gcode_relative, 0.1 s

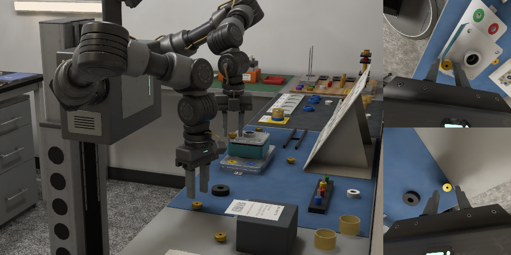R 462 -331 50, 0 0 -100, -31 -95 0, 39. L 442 16 102, 0 0 -100, 94 35 0, 35. Base. Camera 908 -1486 566, -36 89 -28, 93 37 0

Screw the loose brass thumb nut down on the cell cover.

T2 G91 G1 X0.0 Y0.0 Z0.0 A-0.1 B-0.1 C6.8 S21.6
